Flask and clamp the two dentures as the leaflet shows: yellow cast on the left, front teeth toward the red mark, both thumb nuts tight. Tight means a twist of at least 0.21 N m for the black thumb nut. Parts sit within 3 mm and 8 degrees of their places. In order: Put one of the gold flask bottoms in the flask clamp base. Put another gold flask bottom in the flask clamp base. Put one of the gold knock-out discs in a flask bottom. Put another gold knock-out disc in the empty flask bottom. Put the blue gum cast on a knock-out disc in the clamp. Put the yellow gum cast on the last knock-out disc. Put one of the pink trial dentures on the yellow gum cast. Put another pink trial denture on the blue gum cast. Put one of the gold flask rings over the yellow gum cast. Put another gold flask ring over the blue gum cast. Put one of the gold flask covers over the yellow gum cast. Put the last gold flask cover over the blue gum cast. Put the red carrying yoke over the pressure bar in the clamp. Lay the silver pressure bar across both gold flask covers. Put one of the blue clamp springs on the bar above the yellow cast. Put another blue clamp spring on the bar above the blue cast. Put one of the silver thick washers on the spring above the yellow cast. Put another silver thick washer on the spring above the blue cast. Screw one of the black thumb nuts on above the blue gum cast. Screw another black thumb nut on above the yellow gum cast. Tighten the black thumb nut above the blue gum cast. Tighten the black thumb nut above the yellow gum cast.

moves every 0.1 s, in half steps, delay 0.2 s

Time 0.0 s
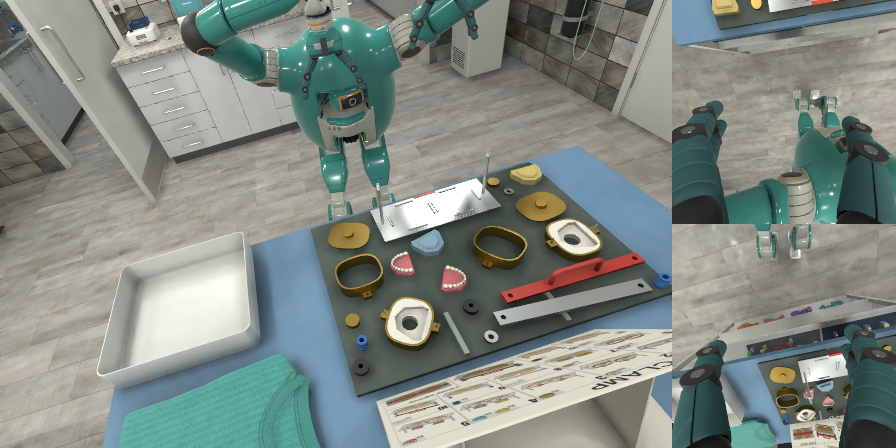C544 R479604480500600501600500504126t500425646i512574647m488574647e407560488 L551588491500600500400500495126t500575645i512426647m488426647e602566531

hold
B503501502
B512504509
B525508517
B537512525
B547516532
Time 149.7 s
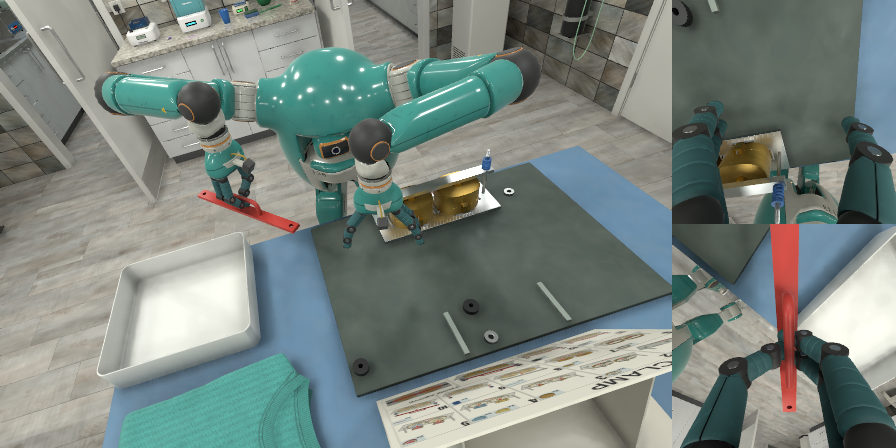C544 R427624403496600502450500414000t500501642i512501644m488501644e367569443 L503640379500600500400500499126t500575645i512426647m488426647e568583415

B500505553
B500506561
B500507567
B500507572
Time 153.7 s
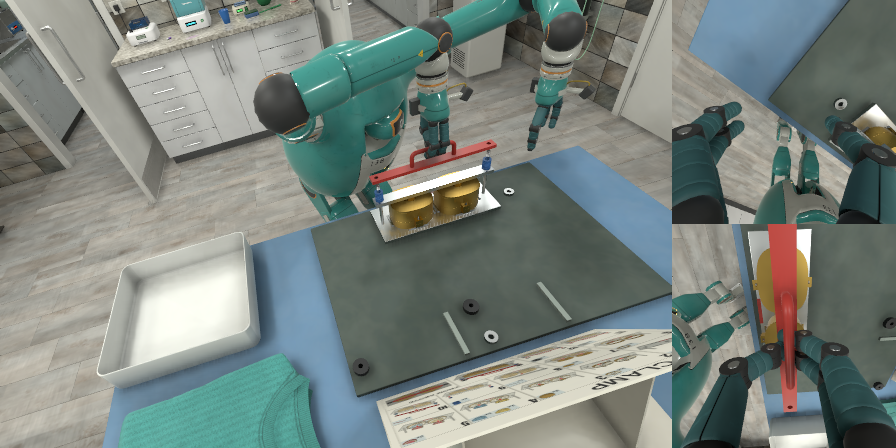C544 R532624422500600497524497403000t500501642i512501644m488501644e466566390 L603640451500600500437500423092t500555645i512446646m488447647e617583524

R500518500
R500516500
R500514500e500500500
R500508502e500496502
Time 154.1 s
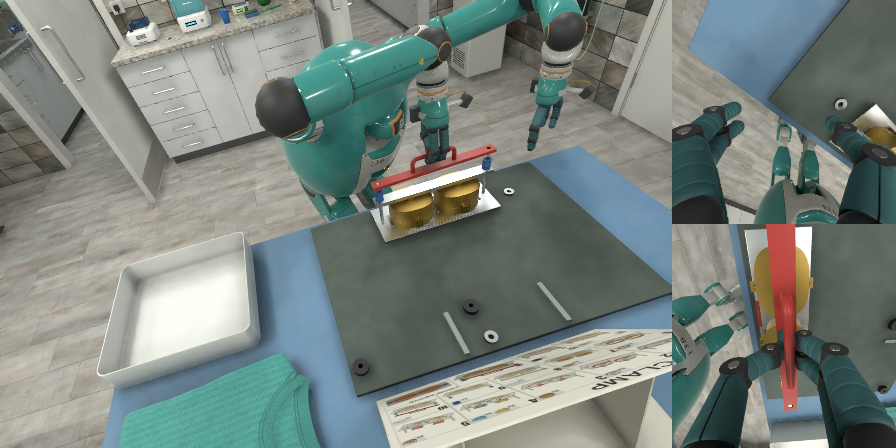C544 R532628422500600497523497403000t500501642i512501644m488501644e466568389 L603640451500600500437500423092t500555645i512446646m488447647e617583524

hold
hold
hold
R500508500
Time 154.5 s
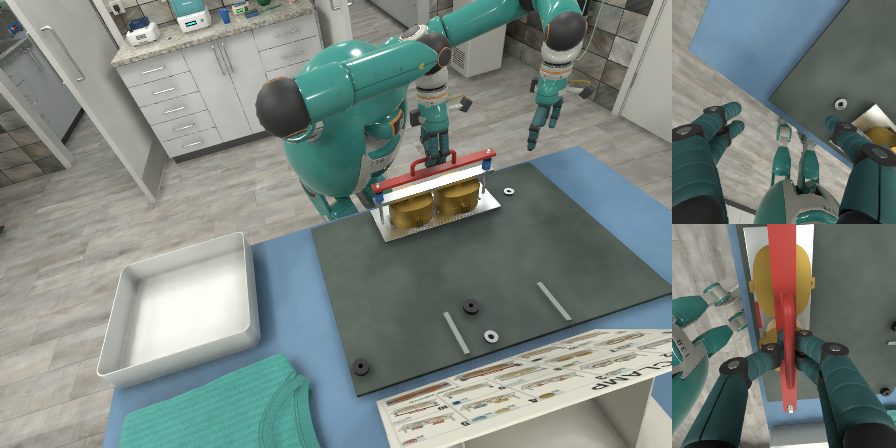C544 R532630422500600497523497403000t500501642i512501644m488501644e466567389 L603640451500600500437500423092t500555645i512446646m488447647e617583524

R500518500
R500516500
hold
R498500500500502500500
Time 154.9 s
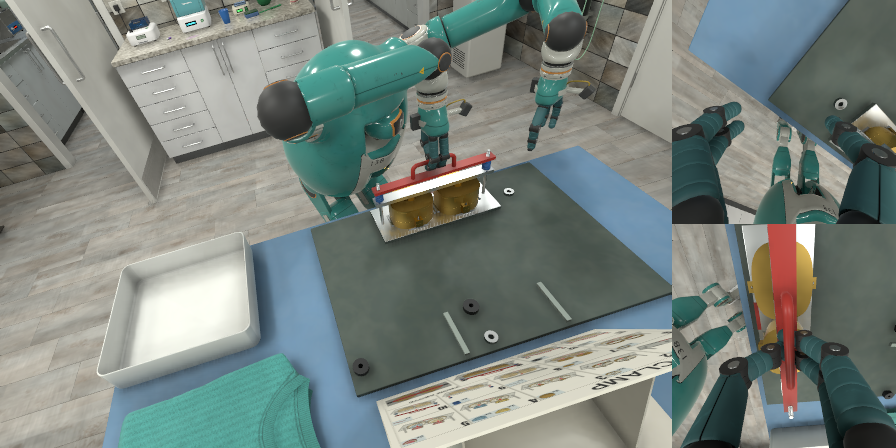C544 R532633422500600497523497403000t500501642i512501644m488501644e467569388 L603640451500600500437500423092t500555645i512446646m488447647e617583524

Rm500481489
hold
R500502500t500515490i500486493m500486493
Rt500501499i500498499m500498499
Rt500490503i500508502m500508502
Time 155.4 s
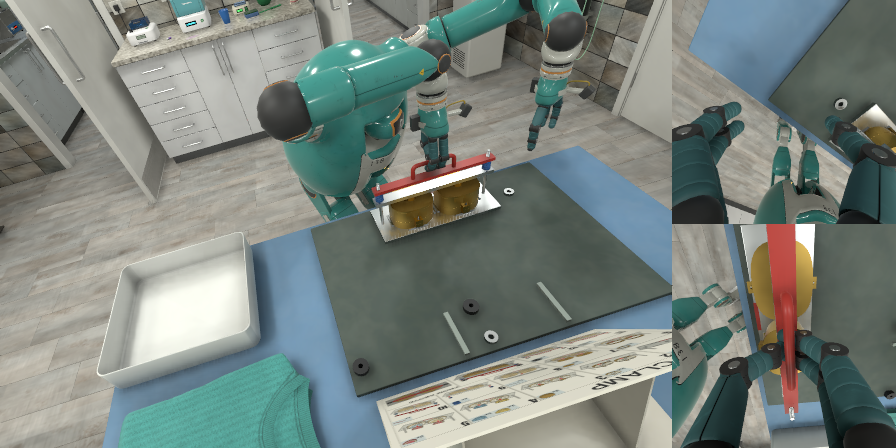C544 R532633422500600497522497403000t500501642i512501644m488501644e467569388 L603640451500600500437500423092t500555645i512446646m488447647e617583524

Rt500482503i500516502m500516502
Rt500480503i500518502m500518502
Ri500514501
Rt500492500m500508500
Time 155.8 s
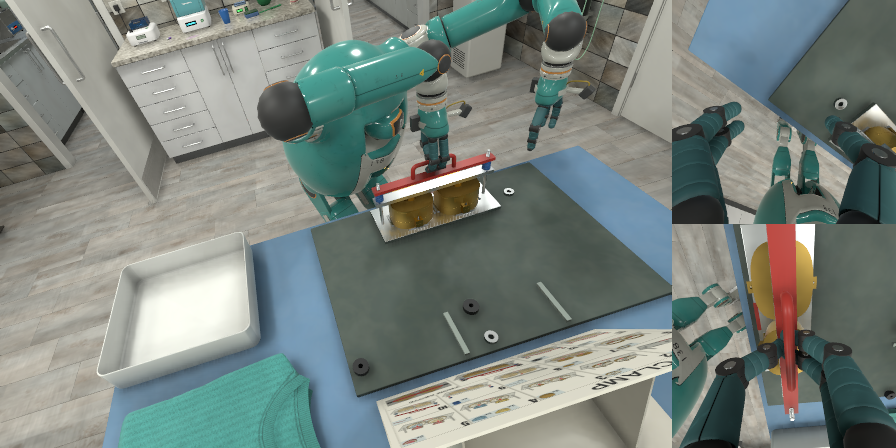C544 R532633422500600497522497403000t500493644i512507646m488507646e467569388 L603640451500600500437500423092t500555645i512446646m488447647e617583524

hold
hold
hold
hold
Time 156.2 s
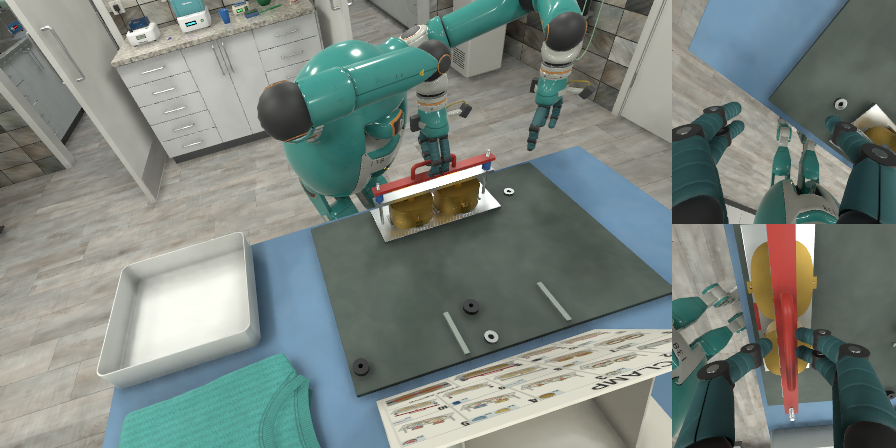C544 R532633422500600497522497403026t500478645i512521647m488521646e467569388 L603640451500600500437500423092t500555645i512446646m488447647e617583524

hold
R500472500 L494506494500492500500t500489499i500509500m500507499
R500442496 L486510488500484500500t500486494i500513497m500511497
R504424474 L482514484500480500500t500488495i500513495m500512495
R508422444 L482514482500478500500t500494496i500513487m500513488
R512442414502500500500e480500498 L480518478500472500500t500494494i500512486m500513486
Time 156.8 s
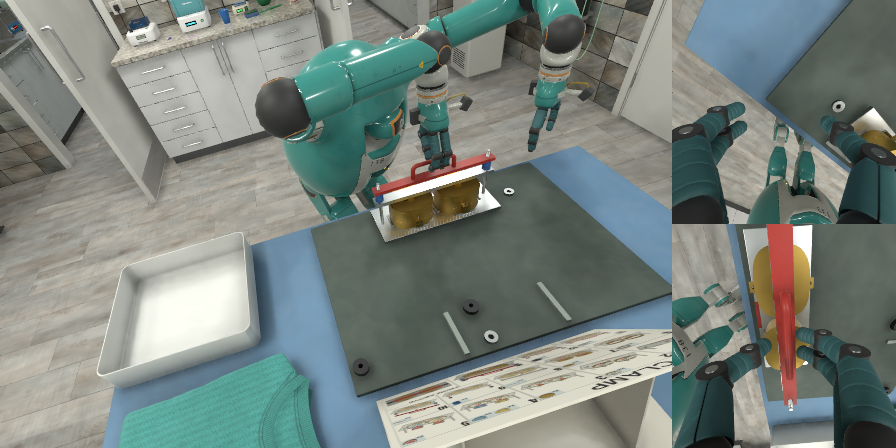C544 R532627422500600497522497403027t500478645i512521647m488522646e466567389 L602641450500600500441500419077t500546644i512453646m488452646e617583522

R514468392e486508494 L474522474502468500500t500488489i500511490m500511490
R516492382 L470526470502462500500i500511496m500510495
R516508380500500500500 L466526466500458500500i500506499m500508499
R516532390 L468526468500460500500t500497498i500505500
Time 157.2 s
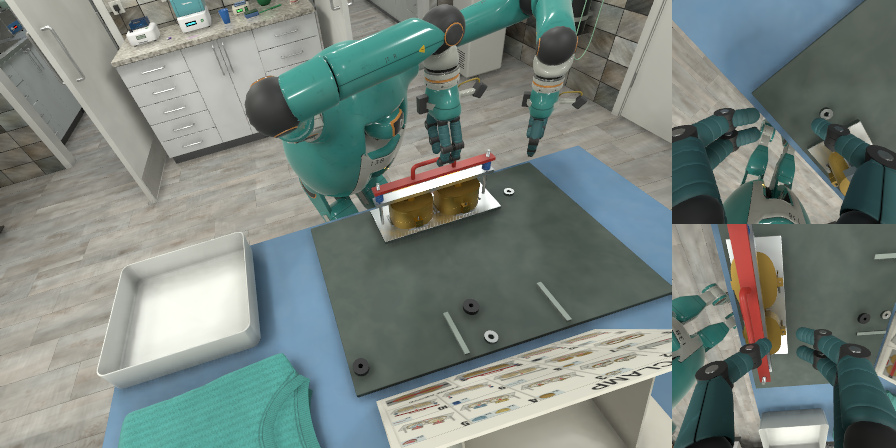C544 R535615402500600498522498403027t500477645i512521647m488522646e462568388 L596646444500600501462501408046t500533633i512471631m488470631e615584514

R516554396500500500500 L468526468500460500500t500497500i500503500
R516572404 L468526470502460500500t500498501i500501500m500501500
R514580412500500500500e514534486 L468526470502462500500t500496500i500501500
R514586416 L470524472500466500500
